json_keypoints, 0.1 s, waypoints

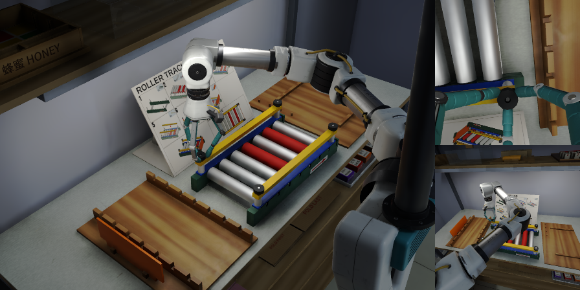R 622 -156 938, 0 0 -100, 62 79 0, 24, tips 0 -18 198, 16 9 199, -16 10 199. Base. Camera -117 654 1815, 51 -61 -61, -77 -64 -1
{"arm": {"points": [621.6, -155.5, 1058.4, 608.6, -172.9, 938.4, 635.7, -138.2, 938.4], "thumb": [0.0, -18.1, 198.3], "index": [15.9, 9.1, 198.6], "middle": [-16.2, 9.8, 198.9]}, "base": [0.0, 0.0, 0.000]}

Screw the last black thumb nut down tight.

{"arm": {"points": [621.2, -155.3, 1059.7, 613.0, -167.1, 939.7, 630.3, -143.7, 939.8], "thumb": [0.0, -11.6, 196.3], "index": [7.2, 4.3, 195.5], "middle": [-7.8, 3.1, 195.9]}, "base": [0.0, -0.4, 0.000]}
